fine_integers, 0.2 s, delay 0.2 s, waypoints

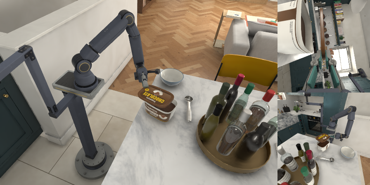R 447 53 128, 48 -88 7, -10 2 99, 8. Camera 657 -636 746, -25 69 -68, 94 35 2
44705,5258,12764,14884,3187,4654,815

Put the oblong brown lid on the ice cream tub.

45300,7642,10813,14829,3343,4517,0
